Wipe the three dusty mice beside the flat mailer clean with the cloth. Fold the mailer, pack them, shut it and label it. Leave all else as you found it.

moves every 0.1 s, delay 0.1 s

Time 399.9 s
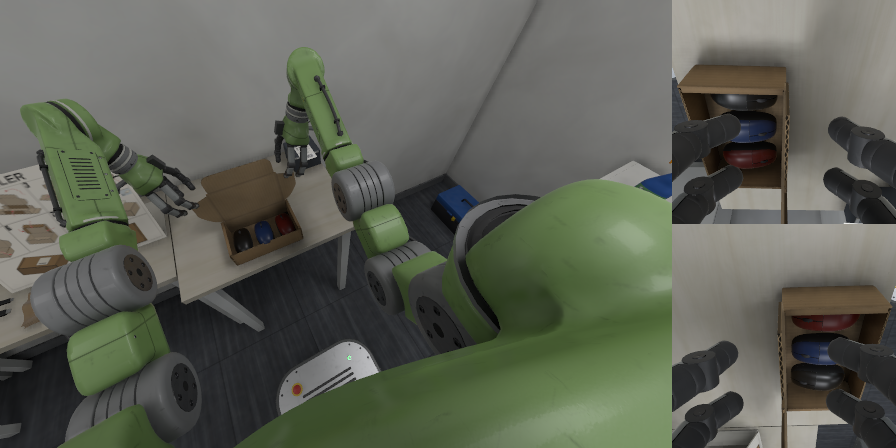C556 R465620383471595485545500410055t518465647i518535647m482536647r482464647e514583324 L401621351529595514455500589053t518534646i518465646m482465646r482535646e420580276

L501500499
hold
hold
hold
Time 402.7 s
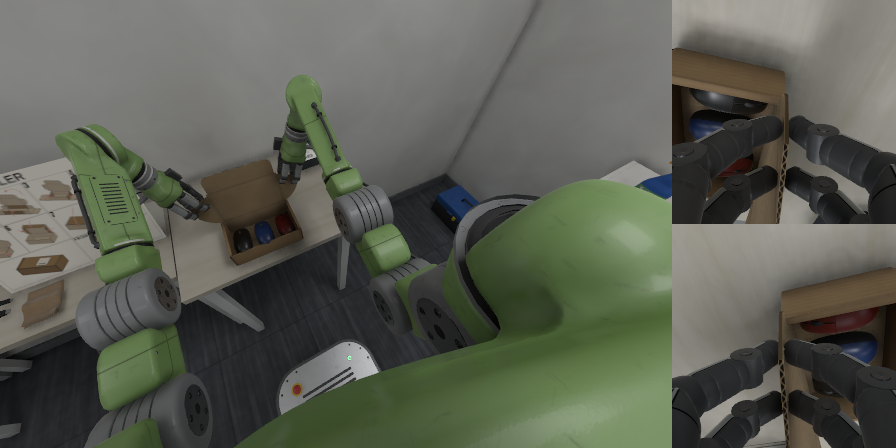C556 R463630380468595496514500401000t518493646i518506646m482508646r482494645e515595316 L405631351522595523429500570002t518511647i518493646m482489647r482508646e425595271

R500501487500539500500t500519490 L511501492500461499500t500490496i500508496m500510496r500490496
R498500486500542500500m500475486r500521488 L512500493500459499500t500482492i500516490m500519491r500481490
R495500487500543500500 L513500496500458500500t500479489i500522486m500526486r500476486
R493500488500542501500 L514499498500458500500m500525487r500478487
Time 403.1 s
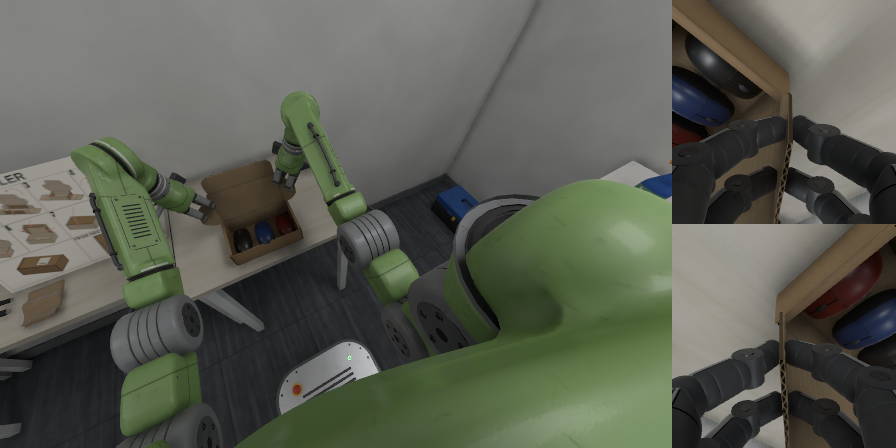C556 R462630375471595514458501409000t518493646i518506646m482507646r482494645e516600305 L408631349506595532402500521000t518508646i518495645m482491646r482504645e432606265

R492500489500541501500 L514499500500459499500
R491500490500538500500 L513499501500462499500
R491500492500533500500 L511499503500467500500m500523488
R492500494500528501500 L509499503500472500500
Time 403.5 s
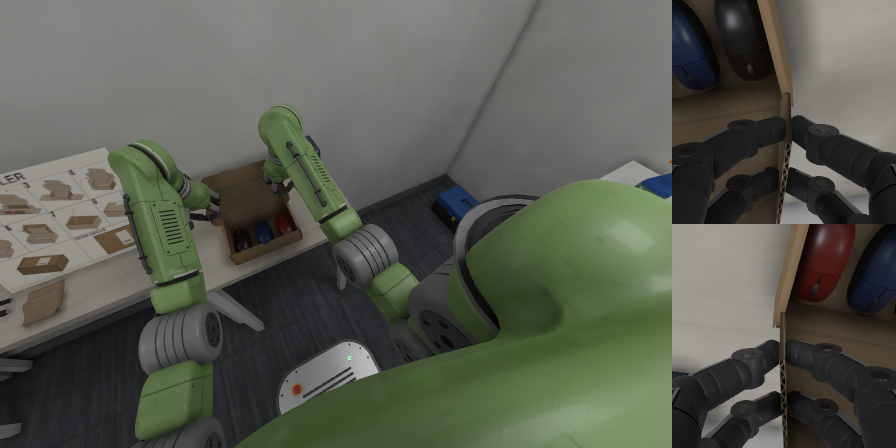C556 R459631372482595527417501444000t518493646i518506646m482507646r482493645e514601299 L413631349489594531405500467000t519508646i518495645m482492646r482505645e438610265

R494500495500520501500 L507499503500479500500
R496501496501513501500 L506499501501487500500
R499503492506507503500 L506502495506493502500
R503506486512504506500 L508505489512496506500
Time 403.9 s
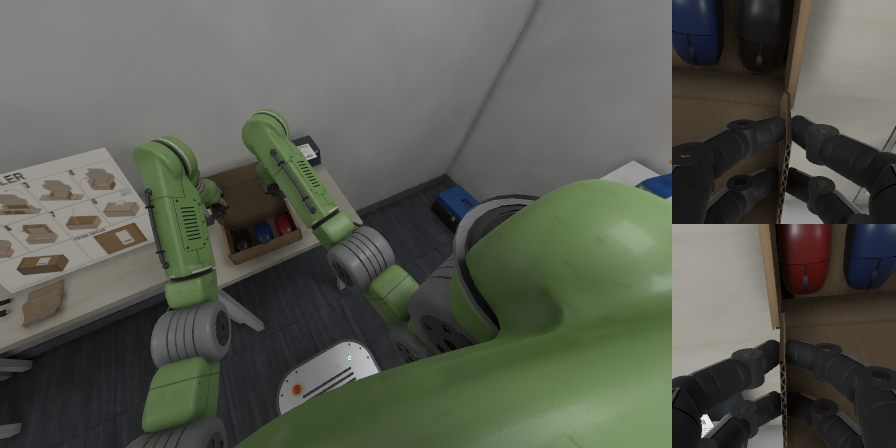C556 R458631371487593534407500464000t518493646i518506646m482506646r482493645e514601295 L415631349482593531415501447000t519508646i518495645m482492646r482505645e442612264

R507510481517501509500m500477487 L510508483517499509500
R509513479520500510500 L511511481520500510500
R509516480523499511500 L511514481522501511500
R509519481524499511500 L511517482524501512500
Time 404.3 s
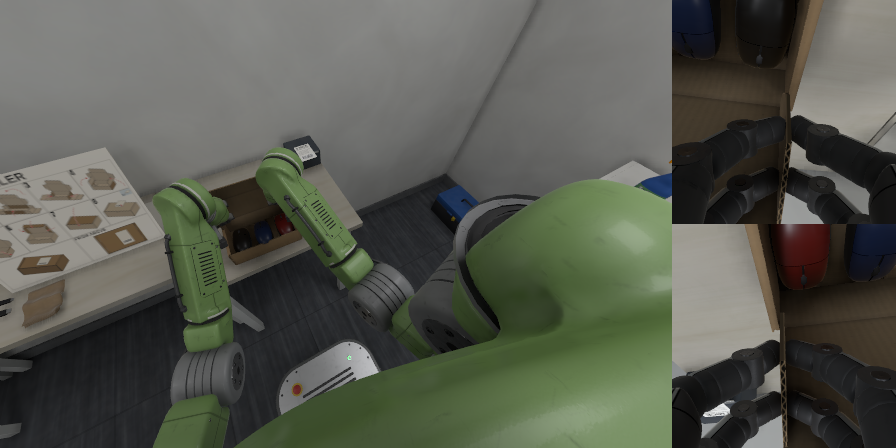C556 R461634365476578557406496465000t518493646i518506646m482506646r482493645e527616279 L418635343469578554416503446000t519508646i518495645m482492646r482505645e447628246

R508522482524499512500 L510519483524501512500
R508524484524500512500 L509521485524500512500
R507524486523500511500 L508521487523500512500
R506523489521500510500 L507520489521501511500
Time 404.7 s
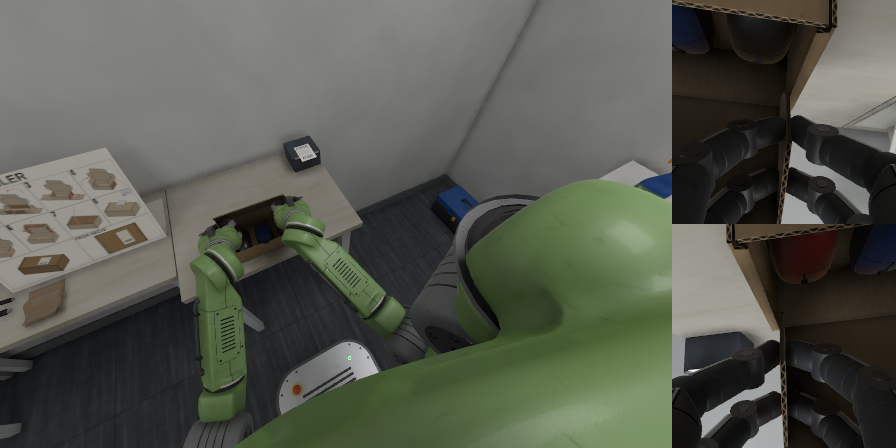C556 R464641359465550579407493463000t518493646i518506646m482507646r482493645e544627262 L420642337458551575415507447000t519508646i518495645m482492646r482505645e452639219

R504521491518499508500 L505517492518501509500
R503518493515499506500 L504515495515501507500
R501512496509499504500 L503509497509501504500
hold
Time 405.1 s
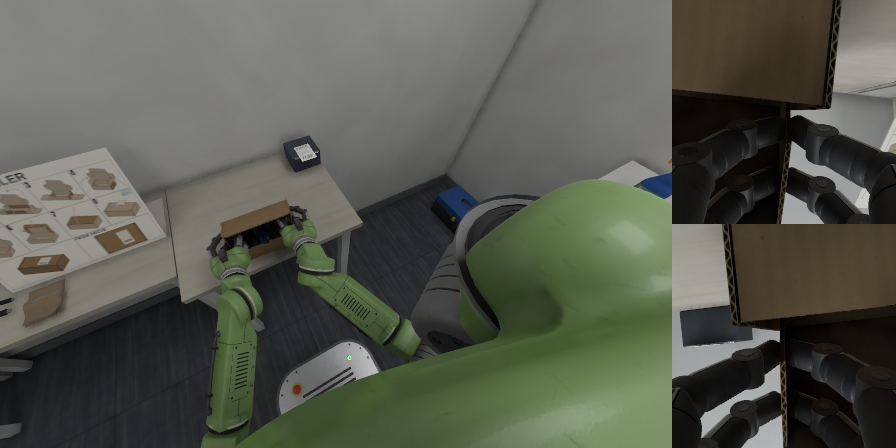C556 R465646357460529587408492461000t518493646i518506646m482506646r482493645e552631257 L422647335454530584414509450000t519508646i518495645m482492646r482505645e452641206

hold
hold
Rt500510495i500487494m500488494r500512494 Lt500490495i500511494m500511495r500488494
Rt500499500i500499500m500499500r500501500 Lt500501500i500501500m500501500r500499500
Ri500501500m500501500r500499500 Li500499500m500499500r500501500
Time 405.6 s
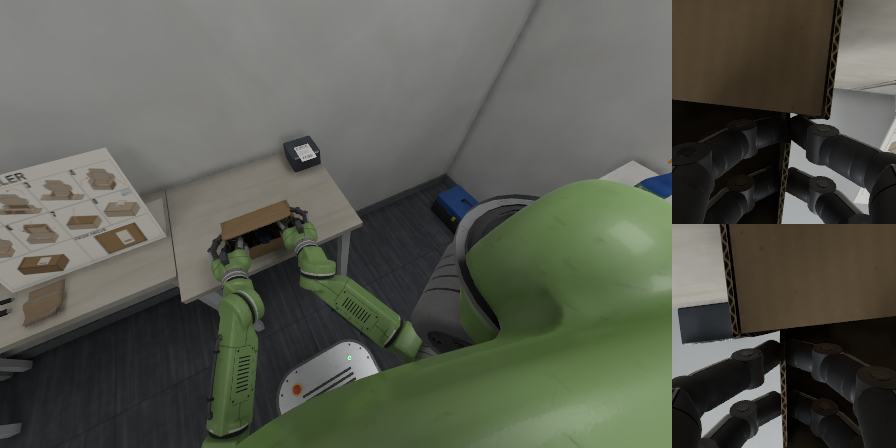C556 R465647357460529587408491461000t518492647i518507646m482507646r482492646e552632257 L422648335455529584414509450000t519509646i518494645m482492646r482506646e452641206

Rt500499500i500502500m500502500r500499500 Lt500501500i500499500m500498500r500501500
Rt500499500i500502500m500502500r500499500 Lt500501499i500498499r500501499
R500502500t500498500i500503500m500502500r500498500 Lt500502500i500497500m500497500r500501500
Rt500492499i500509500m500508500r500491500 Lt500508500i500490501m500491500r500510500
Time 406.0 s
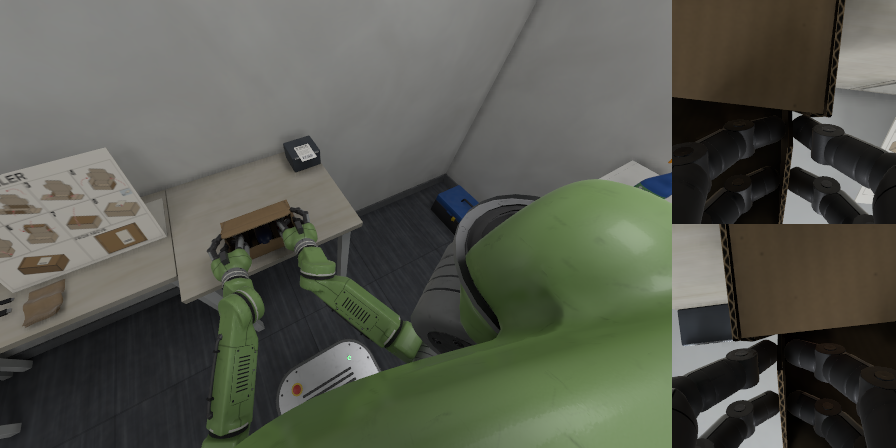C556 R465647357460529587408491461004t518489647i518509646m482509646r482489647e552632257 L422647335455529584414509450004t519512646i518492645m482490646r482510646e452641206

Rt500486499i500514500m500514500r500485499 L501500500t500514500i500484501m500486500r500517500
Rt500483500i500518500m500518500r500480499 Li500485501m500487501r500520500
Rt500483500i500519500m500519500r500481500 Lr500510500
Rt500488500i500514500m500514500 Lr500502500
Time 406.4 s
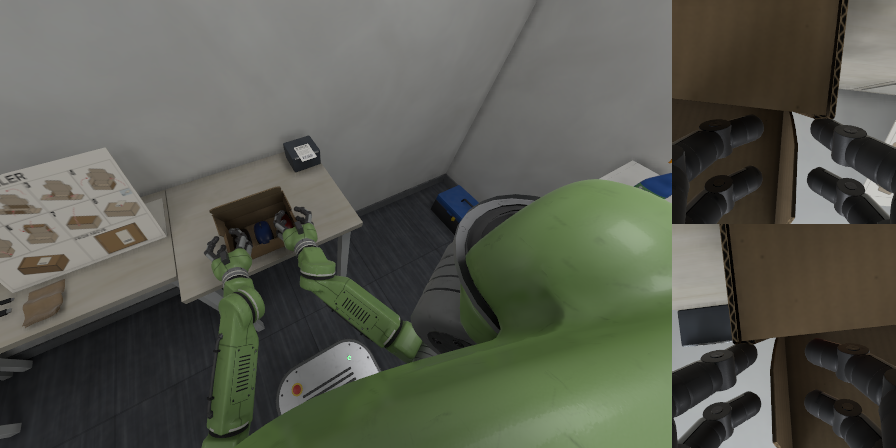C556 R465647357460529587408491461040t518471647i518527646m482527646r482470646e552632257 L422647335455530584414509450033t519525646i518477646m482476647r482528646e452641206

Rm500509500r500494501
Ri500504500
hold
hold
hold
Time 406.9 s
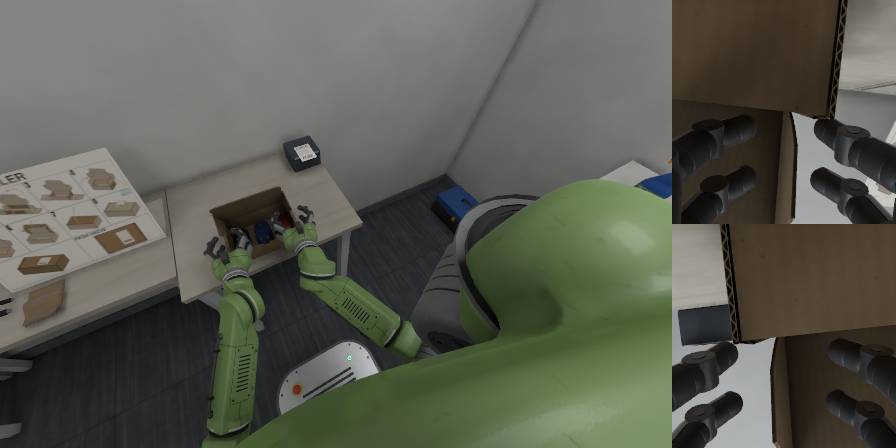C556 R465647357460529587408492461055t518465646i518535646m482535646r482464647e552632257 L422647335455530584414509450035t519526646i518475646m482475647r482526646e452641206

R503496494 L502497494
R508491485500500499500 L507492485500500501500
R517487486495504496500e511498495 L502487479495497499500
R527486497487511493500 L488486478488490495500
R532486511480517491500 L473487482481485491500
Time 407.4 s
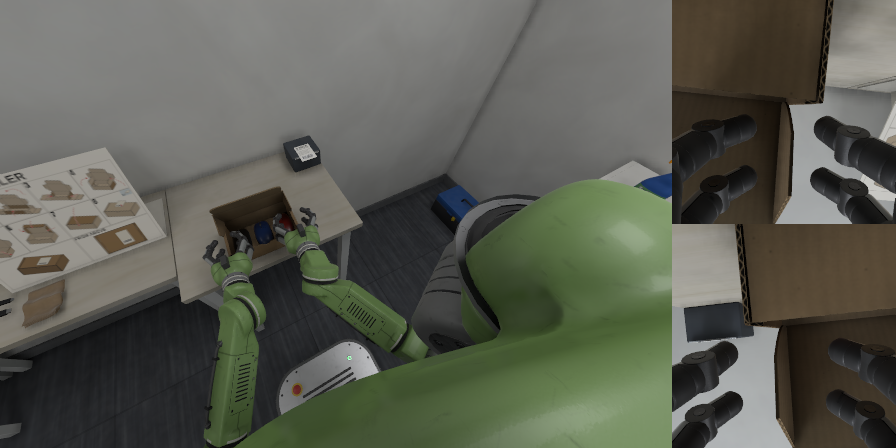C556 R470644353464534587407493464055t518465646i518535646m482535646r482464647e555631255 L422644329453534581415507447035t519526646i518475646m482475647r482526646e451640204

R534486520475519489500 L465489486477482488500
R527476520473513488500 L465491494475490488500
R516460514473502489500m500498500 L470494505476505490500
R505447507474492492500 L477497513478519493500
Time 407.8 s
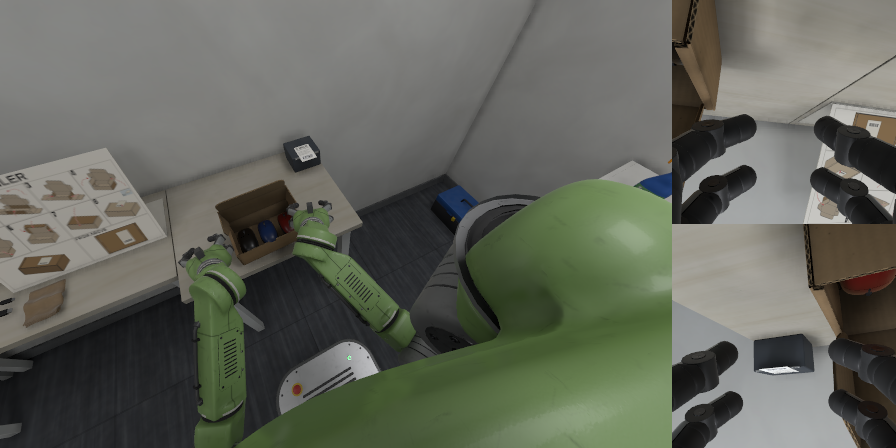C556 R483637359488566575401499485055t518465646i518535646m482536646r482464647e540624265 L409642324448564558425500433035t519526646i518475646m482474647r482526646e451637223

R498441502475486494500e460463550 L483498517482527494500e491492526
R487445498479485494500 L487499519484530495500
R471457493483486495500 L487499520485530495500
R458474487487490496500e465474534 L488499521485531495500
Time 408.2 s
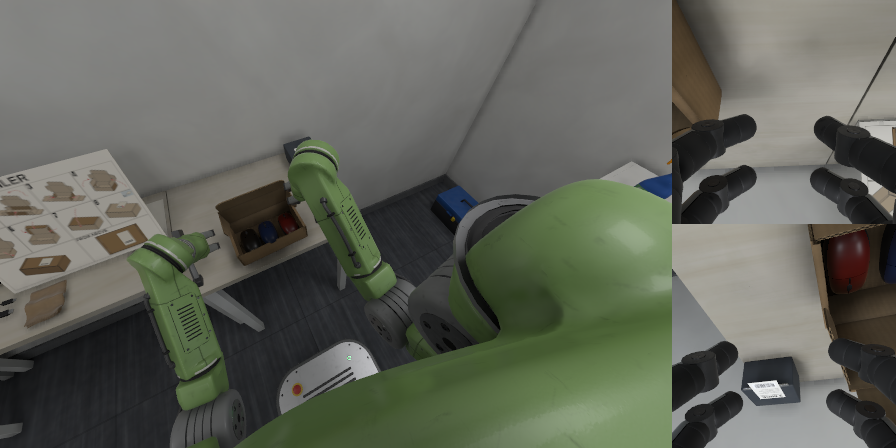C556 R479618359484586548405501468055t518464646i518535646m482536646r482464647e526608283 L403643331475581553406494466035t519526646i518475646m482474647r482526646e443631239

R451483484491493497500 L488500521486531496500
R447489483493494497500e463485518 L489501523487532497500e482485525
R447491481493495497500 L491502525489532499500
R459493485495496498500 L493504528491533501500
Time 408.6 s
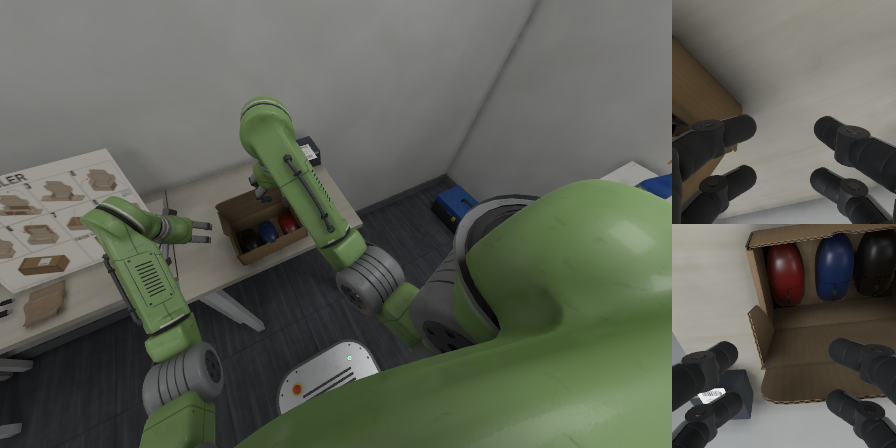C556 R459611352485593534409501458055t518464646i518535646m482536646r482464647e511600290 L400644340501591542401496511035t519526646i518475646m482474647r482526646e431620256

R480496492 L495505531494533503500
R496499497 L497508532497534504500
L498508533498534505500
L500508534499534506500
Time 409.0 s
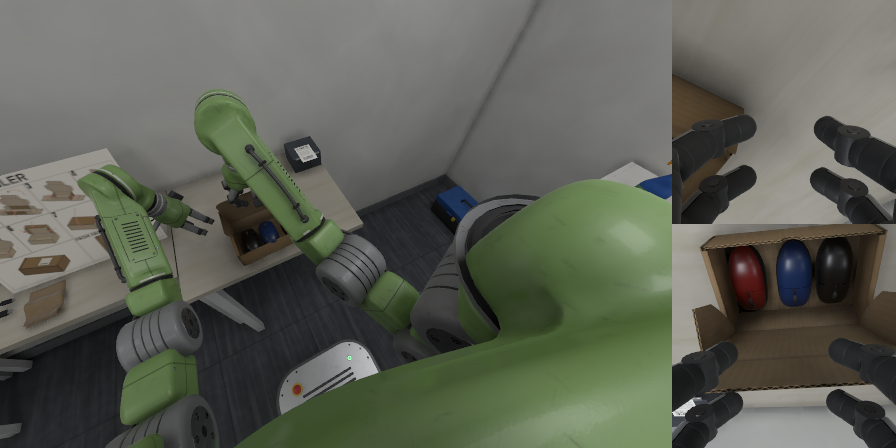C556 R451610348486594531410501456055t518464646i518535646m482536646r482464647e508598291 L398646353516594530417497556035t519526646i518475646m482474647r482526646e423607271

L501510535499533506500
L508511533499529505500
L519511529499521504500
L529511524500513503500
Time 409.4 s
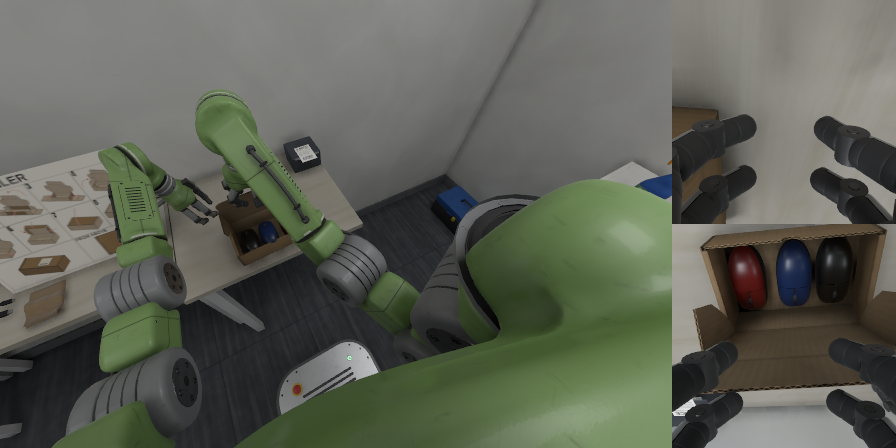C556 R451610348485594531410500456055t518464646i518535646m482536646r482464647e509598290 L399650366521596519449495586035t519526646i518475646m482474647r482526646e421594286

L535511519
L537510515
R501499499 L536509513
L532509509
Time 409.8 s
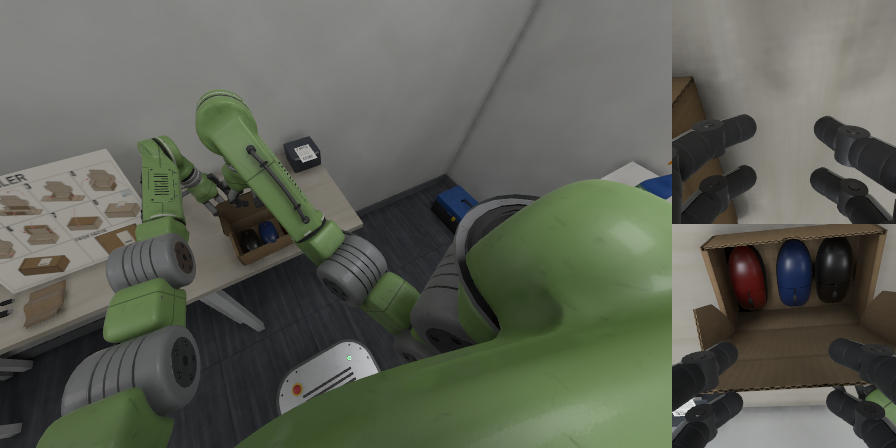C556 R451610348485594531410500455055t518464646i518535646m482536646r482464647e508598290 L412655374520596517456494589035t519526646i518475646m482474647r482526646e427593291

L527508505
L519506500
L510502499
hold
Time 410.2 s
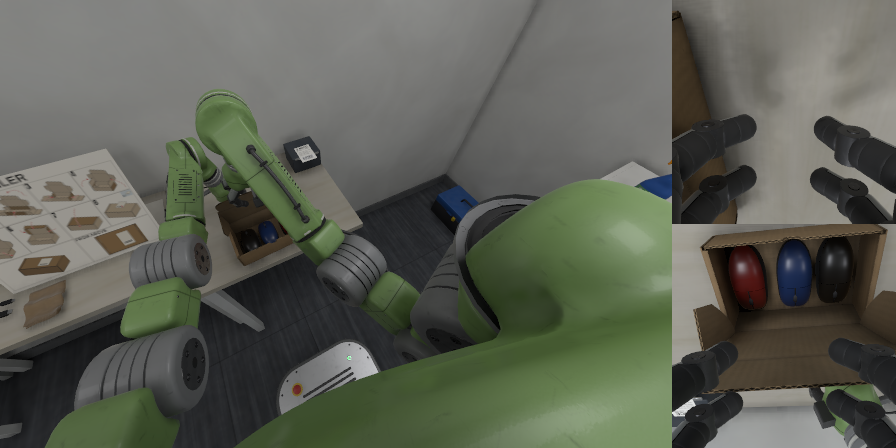C556 R451610348485594531410500455055t518464646i518535646m482536646r482464647e508598290 L422658376520596517455493589035t519526646i518475646m482474647r482526646e431596291

hold
hold
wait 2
R501498499 L501498498
L501497498
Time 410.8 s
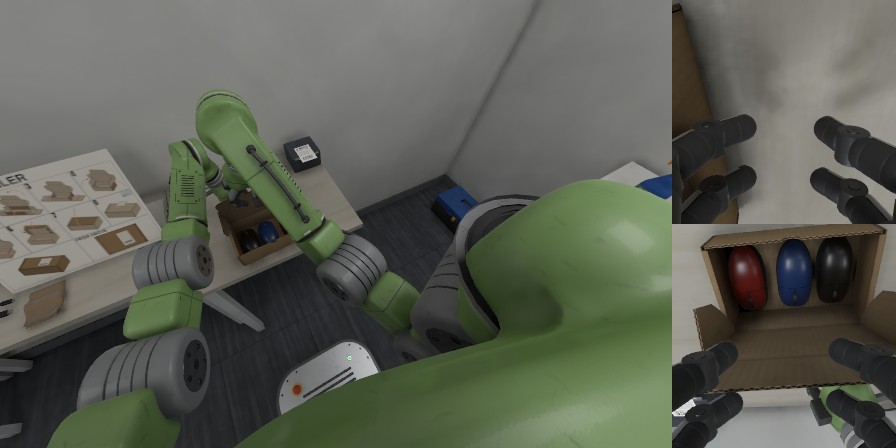C556 R451610348485594531410500455055t518464646i518535646m482536646r482464647e508598290 L422658376520596517455493589035t519526646i518475646m482474647r482526646e431596291

R501499499
hold
hold
R501502512499496500500 Le499492500
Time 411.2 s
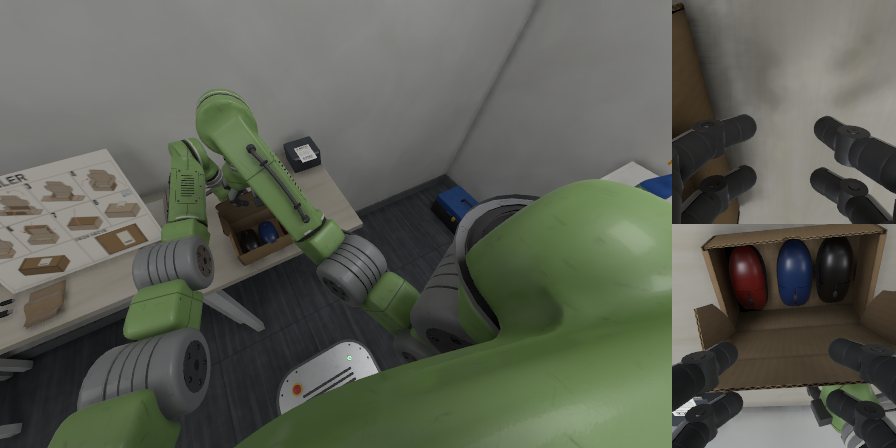C556 R451610349485594531410500455055t518464646i518535646m482536646r482464647e508597290 L422657376520596517455493589035t519526646i518475646m482474647r482526646e431596291

R502506523497493499500 L500499498
R503510518
R505514502499498499500
R508513486
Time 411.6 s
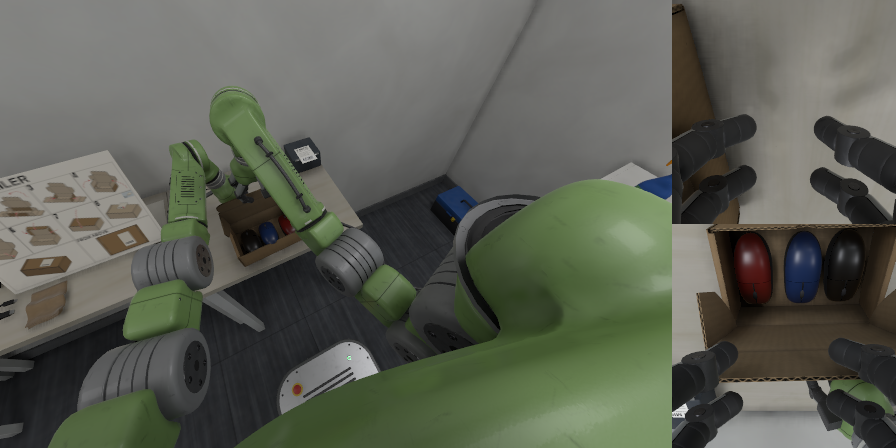C556 R452615354485595526414500450055t518464646i518535646m482536646r482464647e508600294 L422659376520596517455493589035t519526646i518475646m482474647r482526646e431596290

R510512476499500499500
R510516470498500499500 L503498497501498500500
R509521468497500498500 L505499498500497500500
R507525468496500498500 L506500498500496500500
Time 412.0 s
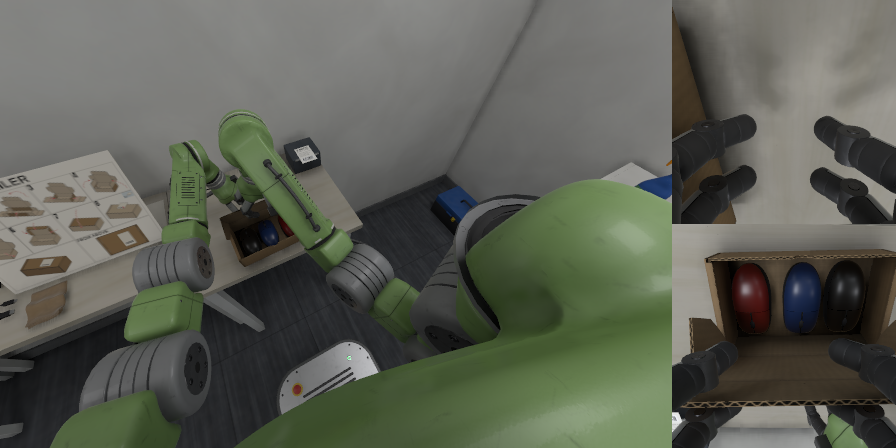C556 R456622344486596525414500450055t518464646i518535646m482535646r482464647e514605287 L423659376520596518453493588035t519526646i518475646m482474647r482526646e432597290

R506528470496500498500 L506499499500496500500
R504536472495499497500m500502501r500502500 L504500498500497500500
R505535475496500498500
R506536479497500498500
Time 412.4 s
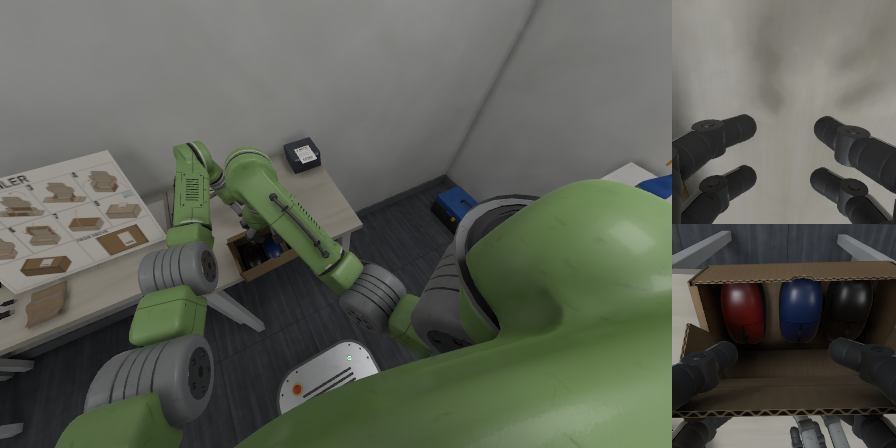C556 R458634333488597521414500450055t518464646i518535646m482535646r482464646e520611280 L424659376519596519450493586035t519526646i518475646m482474647r482526646e433598289

R507540484497500498500t501500500m500502500
R506543489r500502500
R505542492
R503537495m500502501
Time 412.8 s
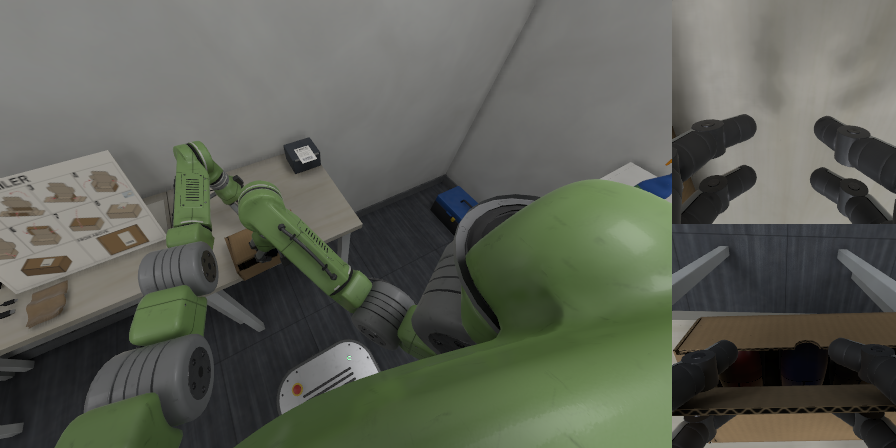C556 R460649328489597520414500450055t519465646i518535646m482535646r482464646e525619276 L424659376519596519450493586035t519526646i518475646m482474647r482526646e433598290

R502530496
R501526498t499500501
R501529498m500503502r500502501
R501534499m500503502
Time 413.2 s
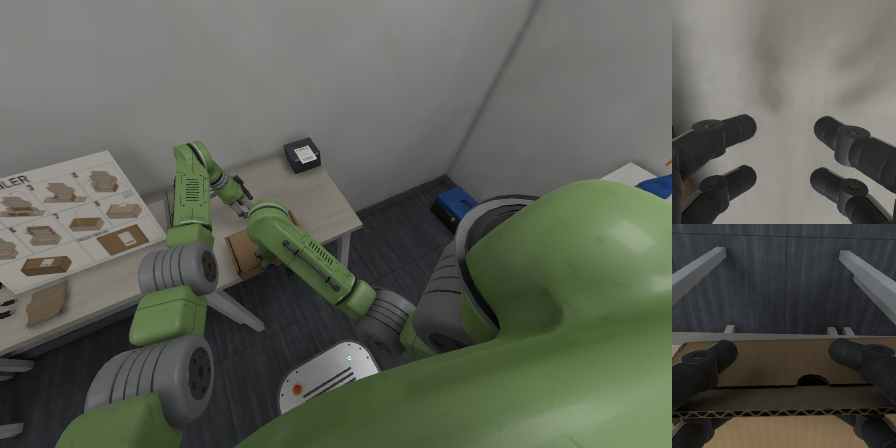C556 R460656328487597521414500450055t518464647i518535646m482534645r482463645e527624275 L424658376519596519450493586035t519526646i518475646m482474647r482526646e432598290

R501542501
R499544505t500500499m500504503r500504503
R498502503499500499500m500505505r500506505
R498501503498500499500
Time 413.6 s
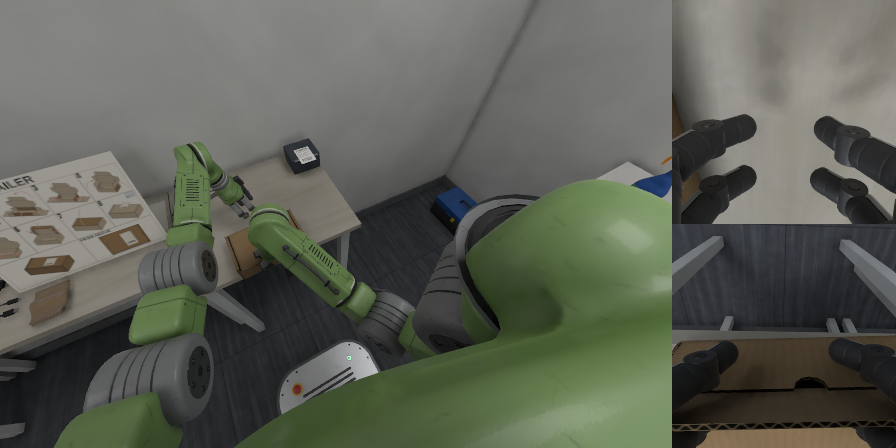C556 R459657330486596525414501450055t518465647i518535646m482534645r482463645e526625276 L424658378519596519450492586035t519526646i518475646m482474647r482526646e431598293

Rm500506505r500505504
R500506501
Rm500504502
R502506498
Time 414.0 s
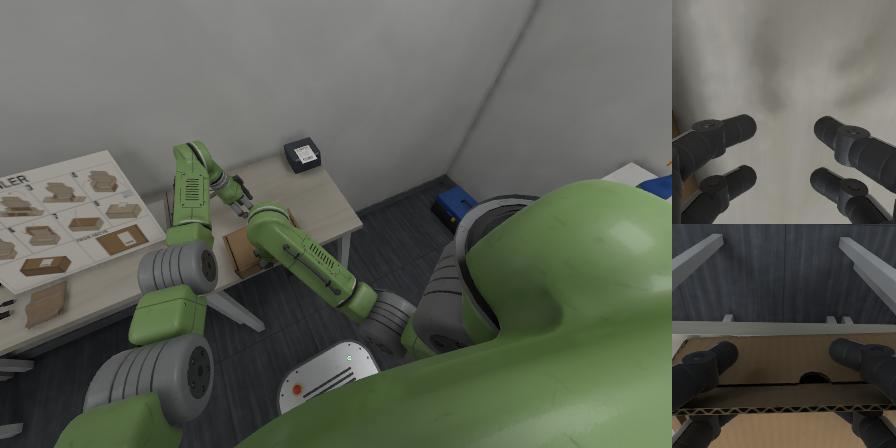C556 R459655328485596524414500450055t518465646i518536646m482536649r482466648e528624273 L424659376519596519450493586035t519526646i518475646m482474647r482526646e433598290

R501506499r500501500
R501505500m500503500
R501504499r500500499
R501503499m500503499r500499499
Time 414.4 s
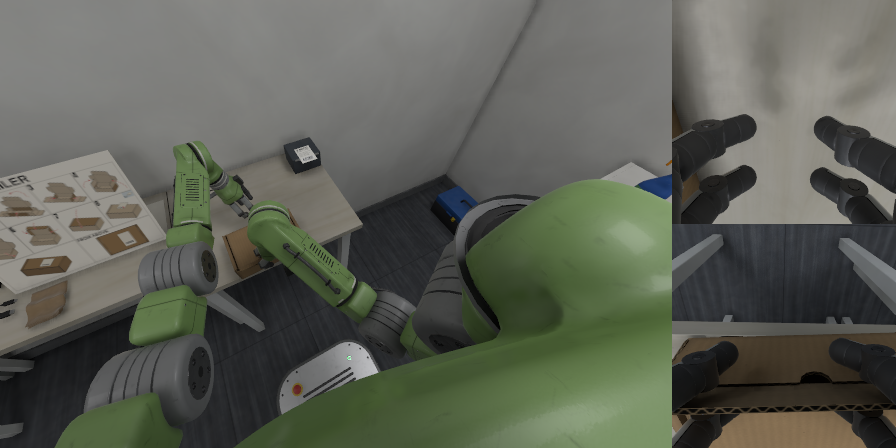C556 R459655328486596524414500450055t518465646i518536646m482537648r482467648e528624273 L424659376519596519450493586035t519526646i518475646m482474647r482526646e433598290

R501502499t501499501m500502499
R501501499r500498499
R501499499
R501493498m500501499
R502485496r500497500
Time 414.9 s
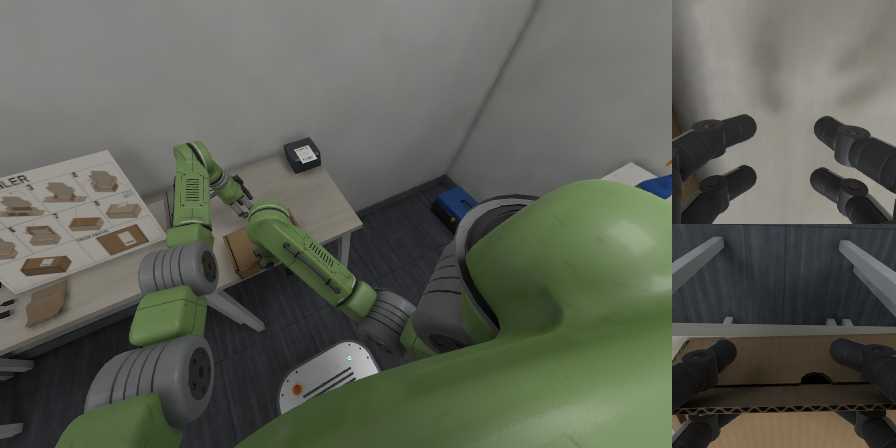C556 R460655328486596523414500450056t519464647i518536646m482537647r482466647e528623274 L424659376519596519450493586035t519526646i518475646m482474647r482526646e433598289

R503478494t499501500i500499501
R504475493m500500499r500497500
R504474494t499501499m500499500
R504474494i500499500
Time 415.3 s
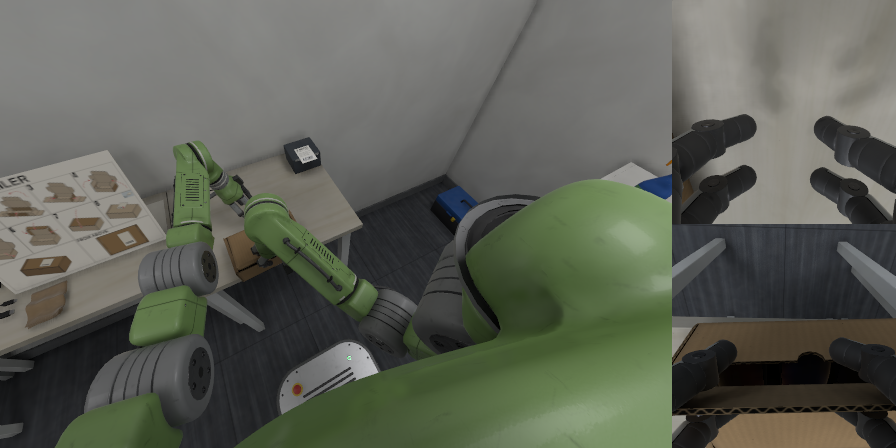C556 R461646326486596523414500450056t518464647i518536647m482537646r482465646e527618273 L424659376519596519450493586035t519526646i518475646m482474647r482526646e433598289

R503477494r500498500
R503481494i500500499r500499500
R502488497m500499500r500501500
hold
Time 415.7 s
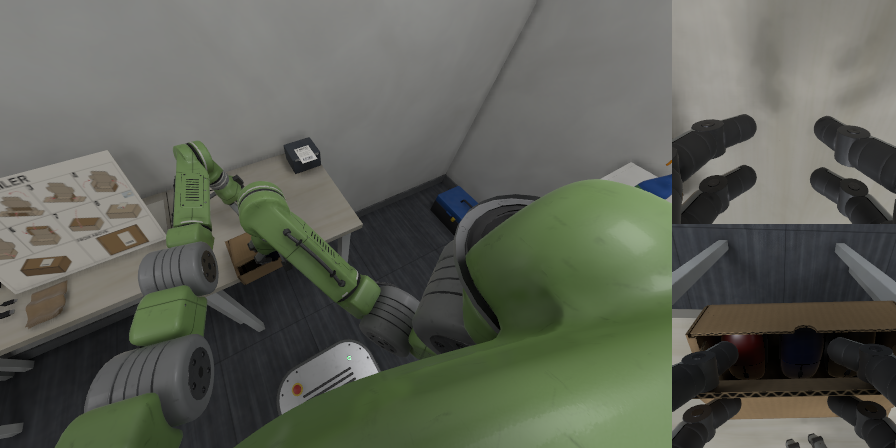C556 R462638324486596523414500450054t518465646i518535647m482536646r482463646e527614273 L424659376519596519450493586035t519526646i518475646m482474647r482526646e433598289

hold
Le500493500
R498500503
R496500507
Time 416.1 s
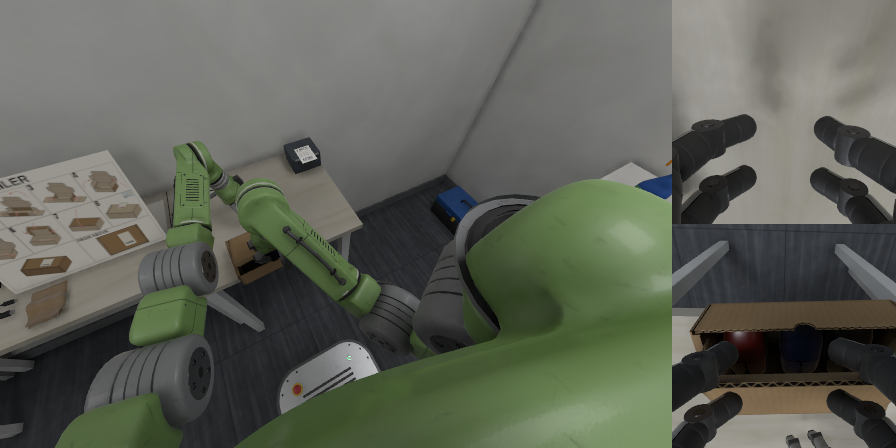C556 R462638324487597522414500450055t518465646i518535646m482536646r482464646e527614273 L424660376519596519450493586035t519526646i518475646m482474647r482526646e433598289

R493501512
R491499515
R489499517
R490499517
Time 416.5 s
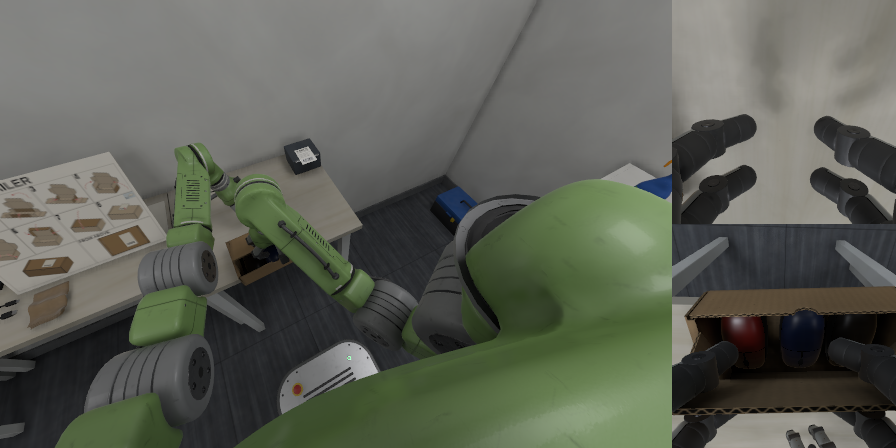C556 R459638330487597522414500450055t518465646i518535646m482536646r482464646e522614277 L424660376519596519450493586035t519526646i518475646m482474647r482526646e433598289

R491500516
R492499513
R495497508
R498493504
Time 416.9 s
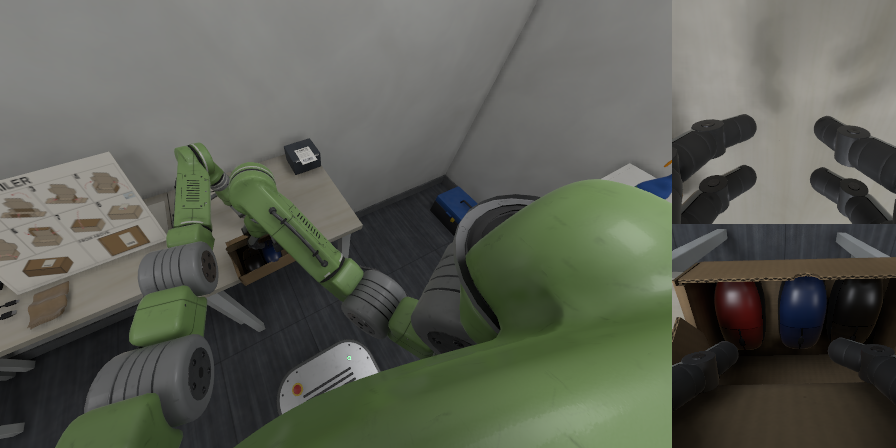C556 R455638336487597522414500450055t518465646i518535646m482536646r482464646e518613281 L424660376519596519450493586035t519526646i518475646m482474647r482526646e433598289

R500486500
R501480499
R501478497
R502478497e497489503
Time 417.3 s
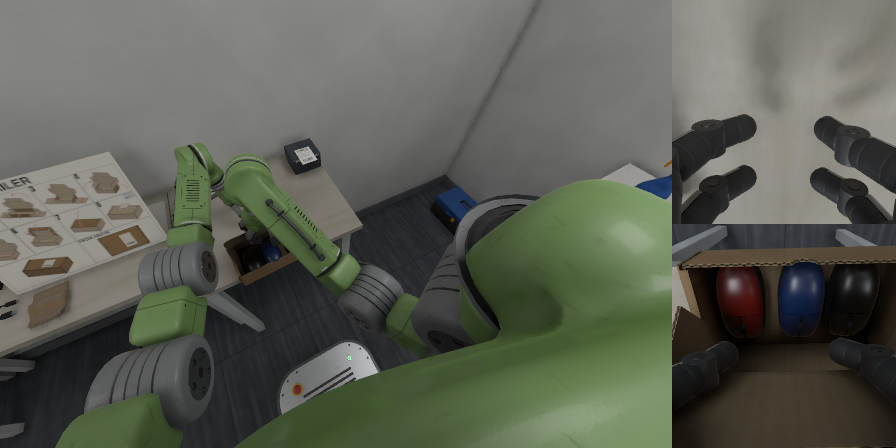C556 R455633337486596523414500450055t518465646i518535646m482536646r482464646e517609282 L424660376519596519450493586035t519526646i518475646m482474647r482526646e433598289

R502480495e497492503
R503484495e498494501
R502491496
hold
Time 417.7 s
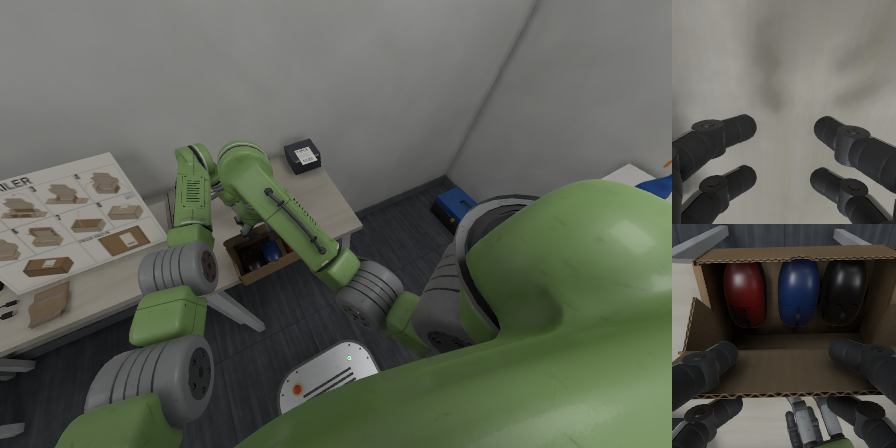C556 R456626335486596523414500450055t518465646i518535646m482536646r482464646e517607282 L424661376519596519450493586035t519526646i518475646m482474647r482526646e433598289

hold
hold
R501490498
R501481497500499499500e494490503
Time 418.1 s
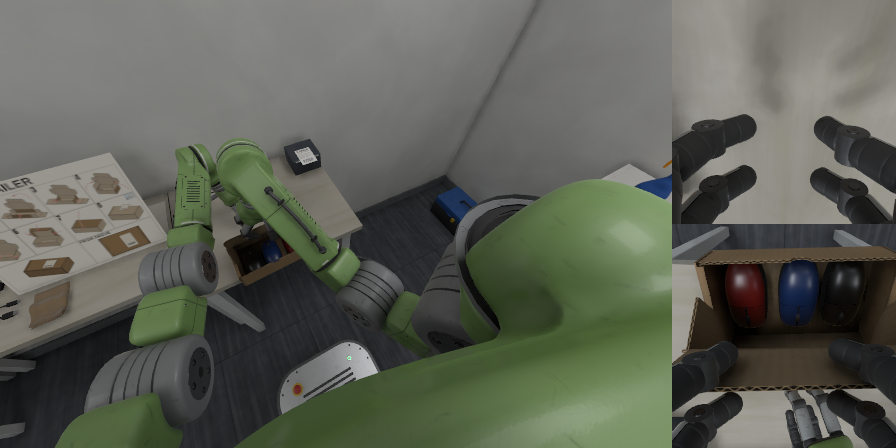C556 R456625335487597523414500450055t518465646i518535646m482536646r482464646e517606282 L424661376519596519450493586035t519526646i518475646m482474647r482526646e433598289

R501478495504499502500e499496499
R504481490509500505500
R511490474510500506500
R518500459509500505500
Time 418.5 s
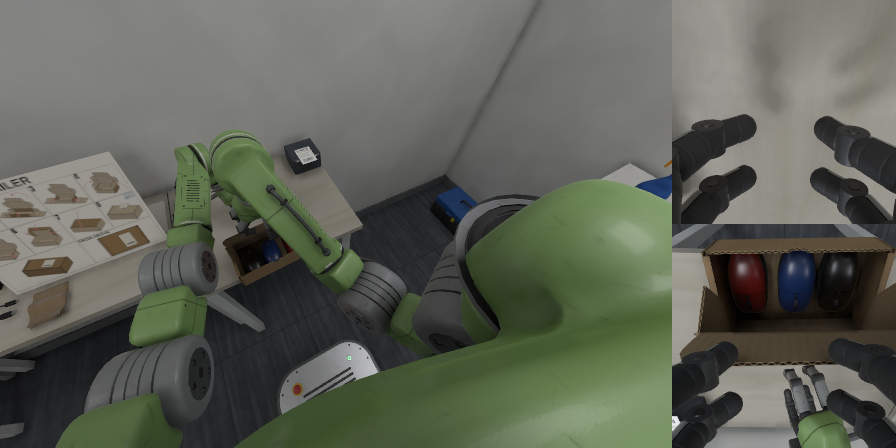C556 R458617330481593531414500449055t518465646i518535646m482536646r482464646e520607278 L425660376519596519450493586035t519526646i518475646m482474647r482526646e433598289

R519515455507500504500
R516528460505500503500
R511541470
R506548479499500499500e529521487
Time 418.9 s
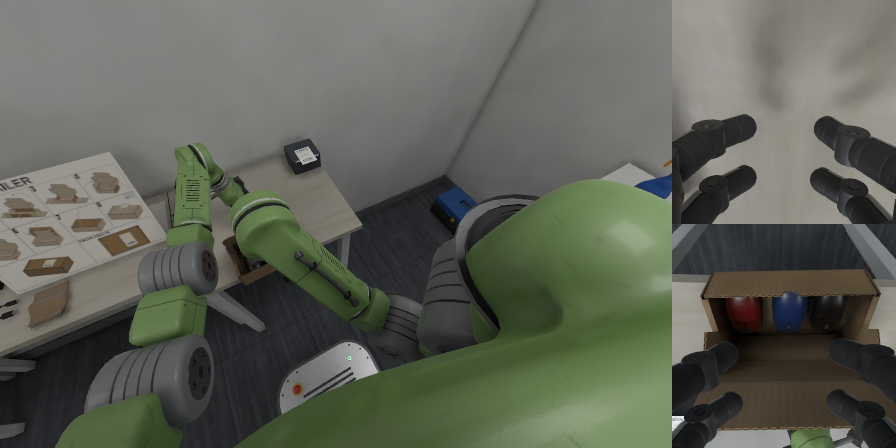C556 R463626315477589539414500449055t518465646i518535646m482536646r482464646e533619268 L424660376519596519450493586035t519526646i518475646m482474647r482526646e432598290

R502552488497500498500
R499553494496500497500
R497552498496500497500
R496551501495500497500
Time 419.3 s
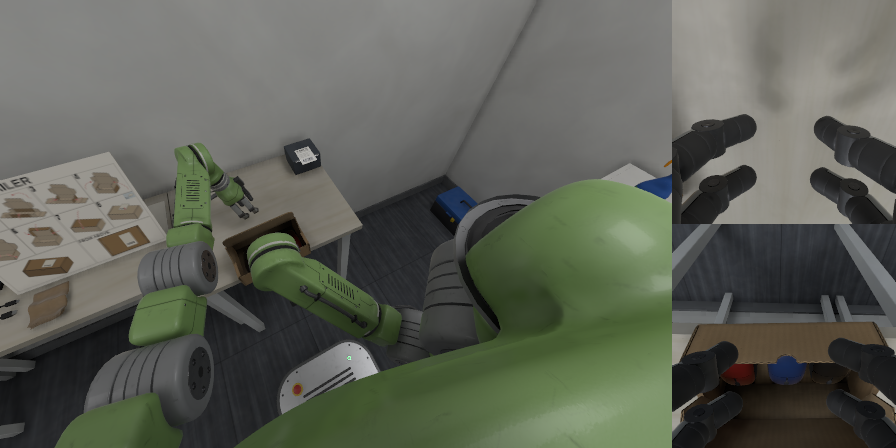C556 R463648312480592535414501449055t518465646i518535646m482536646r482464646e540626265 L424660376519596519450493586035t519526646i518475646m482474647r482526646e433598290

R495548504495500498500
R494543506495500498500
R492529511
R490514515
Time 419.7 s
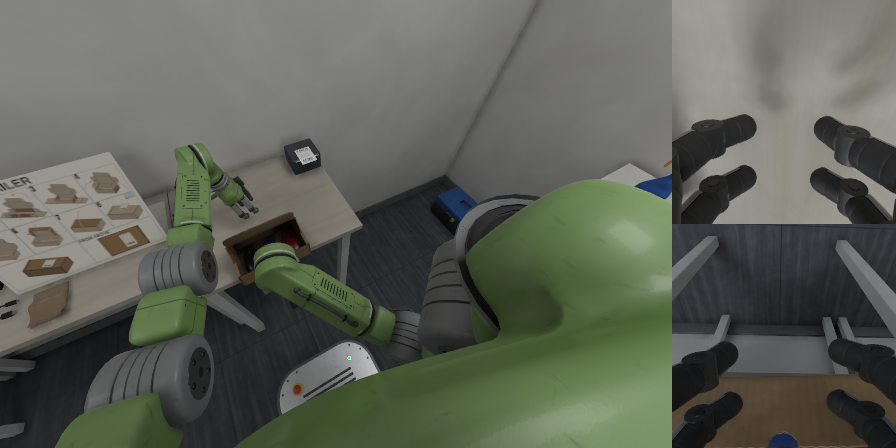C556 R461666315483594529414500449055t518465646i518535646m482536646r482464646e538630266 L424660376519596519450493586035t519526646i518475646m482474647r482526646e433598290

R493504511
hold
hold
hold
